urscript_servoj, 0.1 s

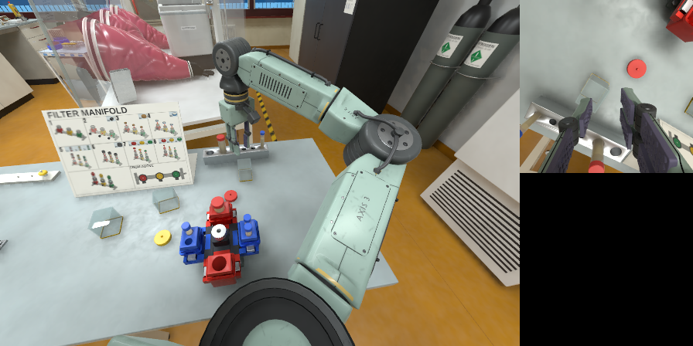R joints 30 104 -74 96 107 -104 19, 689 171 186, -1 0 -100, -78 62 1, 34. Torso joints 618. Base. Head 11 46. Camera 235 16 549, 68 14 -72, 20 -98 0
servoj([0.5231, 1.8229, -1.2899, 1.6757, 1.8724, -1.8183, 0.3262])
rq_move(182)
set_torso([0.618])
set_base([0.000, 0.000, 0.0000])
set_head([0.2006, 0.8007])

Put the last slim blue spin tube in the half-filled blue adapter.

servoj([0.4796, 1.8122, -1.3268, 1.5039, 1.8015, -1.8185, 0.2260])
